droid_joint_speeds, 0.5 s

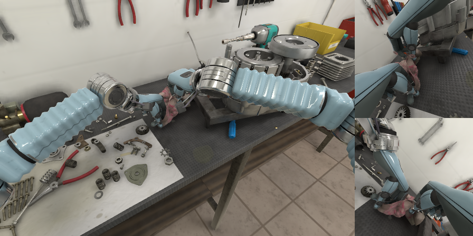R joints 51 66 -41 118 36 -64 47, 599 -188 1001, 14 -13 -98, 97 23 11, 0, tips 17 83 125, 18 94 128, 6 70 80, -10 65 58, -22 62 51. L joints 67 26 -50 82 60 -60 25, 580 -120 930, -25 -8 -96, -74 66 14, 0, tips 17 -82 126, 18 -96 128, 6 -58 108, -12 -153 122, -21 -61 52. Torso joints 391. Head -19 41. Camera 126 -27 1356, 71 -24 -66, -32 -95 0

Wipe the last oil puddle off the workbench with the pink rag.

[-0.03, 0.02, -0.04, 0.06, -0.06, 0.00, 0.08, 1.00, 0.000, 0.000, 0.000, 0.000, 0.000, 0.000, 0.000, 0.000, 0.000, 0.000, 0.000, 0.000, 0.000, 0.000, 0.000, -0.02, 0.03, 0.02, -0.09, 0.31, 0.03, -0.49, 1.00, 0.000, 0.000, 0.000, 0.000, 0.000, 0.000, 0.000, 0.000, -0.005, 0.000, 0.000, 0.000, 0.000, 0.000, 0.000, 0.001, 0.00, 0.00]
